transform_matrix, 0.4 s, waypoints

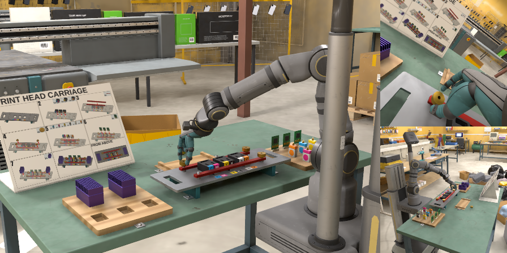R 396 276 906, 4 20 -98, 99 -15 1, 22, tips 13 16 105, 13 64 105, 5 37 58. Base. Camera -778 1049 1390, 80 -54 -26, -56 -83 -1
matrix: 0.146 0.988 0.041 0.396 0.969 -0.151 0.195 0.276 0.199 0.011 -0.980 0.906; gripper: 0.022; thumb: 0.013 0.016 0.105; index: 0.013 0.064 0.105; middle: 0.005 0.037 0.058
base: 0.000 0.000 0.000

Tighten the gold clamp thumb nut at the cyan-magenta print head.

matrix: -0.010 1.000 -0.005 0.396 1.000 0.010 0.000 0.277 0.000 -0.005 -1.000 0.914; gripper: 0.023; thumb: 0.013 0.015 0.105; middle: 0.005 0.037 0.062
